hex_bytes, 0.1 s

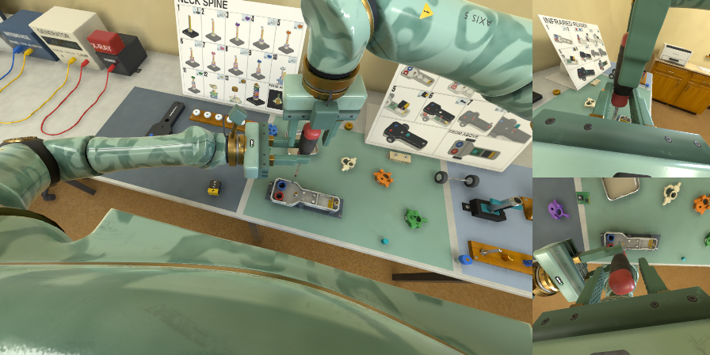R 81 313 239, 0 100 -1, 100 0 0, 55. L 76 358 239, 100 7 1, 1 2 -100, 27. Base. Camera 1362, 0 90 45, 100 0 0

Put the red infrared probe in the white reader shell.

8067FF7FF800800800DD3800800800800800800D74800800800
